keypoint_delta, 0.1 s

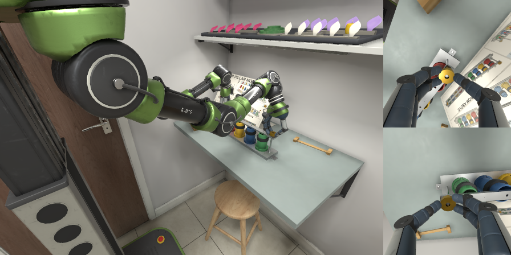R 340 488 715, -1 100 1, -55 -1 84, 19, tips 0 -19 143, 12 17 145, -12 18 145. L 164 488 995, -2 100 -1, 48 2 88, 20, tips 0 20 143, 12 -18 146, -12 -16 145. Base. Camera 1484, -4 52 85, 100 8 0

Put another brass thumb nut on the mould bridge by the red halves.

R500500501502499492502501503t500498500i500501500m500503500 L498499500509499505499501500t500501500i500498500m500497500 B500500500
